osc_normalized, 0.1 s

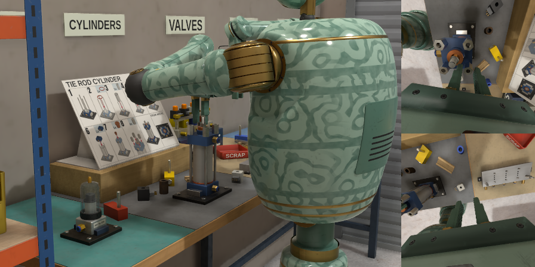R 419 -201 281, -1 0 -100, 20 -98 0, 25. L 403 1 225, 0 0 -100, 100 -7 0, 25. Base. Camera -669 1210 506, 65 -73 -20, -75 -66 0

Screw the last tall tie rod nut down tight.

[0.000, 0.000, 0.000, 0.000, 0.000, 0.000, 0.54, 0.003, -0.003, 0.004, 0.000, 0.001, 0.309, 0.55, 0.000, 0.000, 0.000]
